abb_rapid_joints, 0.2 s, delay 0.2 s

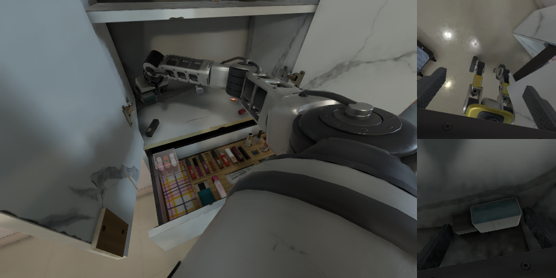R joints 77 45 -75 67 -123 58 36, 679 -360 993, 64 -11 -76, 16 99 0, 100. L joints 138 36 -101 89 -51 108 -119, 385 165 1270, 0 -2 -100, 9 -100 2, 110. Torso joints 438. Base. Head -50 45. Camera 92 -62 1313, 45 -54 -71, -77 -64 0
T_ROB_R: MoveAbsJ [77.1,45.1,-74.8,66.8,-123.0,57.5,35.9], vmax, fine, tool0;
T_ROB_R: g_MoveTo 100.2;
T_ROB_L: MoveAbsJ [138.0,36.4,-100.6,89.2,-50.5,107.6,-119.1], vmax, fine, tool0;
T_ROB_L: g_MoveTo 110.0;
Set_torso [437.6];
Set_base [0.0,0.0,0.0];
Set_head [-50.1,45.0];

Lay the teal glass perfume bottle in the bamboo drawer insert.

T_ROB_R: MoveAbsJ [77.1,45.1,-74.8,66.8,-123.1,57.5,36.0], vmax, fine, tool0;
T_ROB_R: g_MoveTo 79.6;
Set_base [-0.1,0.0,0.0];
Set_head [-50.0,45.0];
